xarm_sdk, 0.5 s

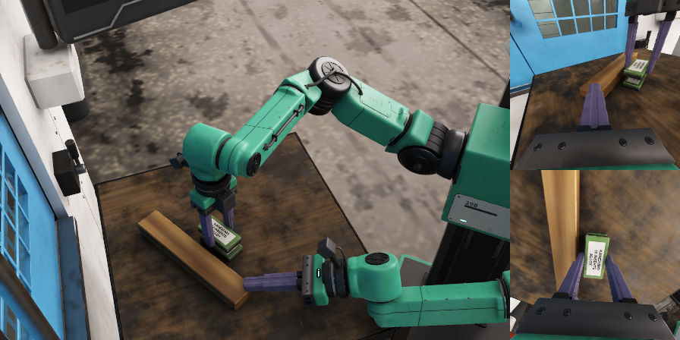R 399 -510 46, 1 0 -100, -96 29 -1, 39. L 474 -404 41, 35 -91 -23, -93 -36 0, 0. Camera 901 -151 847, -61 -33 -72, -44 90 -4
right.set_servo_cartesian([398.5, -509.9, 45.6, -179.5, 0.3, -106.8])
right.set_gripper_position(415)
left.set_servo_cartesian([474.0, -403.6, 40.9, -179.9, -76.8, -69.1])
left.set_gripper_position(0)

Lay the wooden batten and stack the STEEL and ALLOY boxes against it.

right.set_servo_cartesian([399.4, -510.4, 30.4, -179.6, 0.3, -106.8])
right.set_gripper_position(309)
left.set_servo_cartesian([473.7, -403.9, 36.8, -180.3, -76.3, -68.9])
left.set_gripper_position(4)
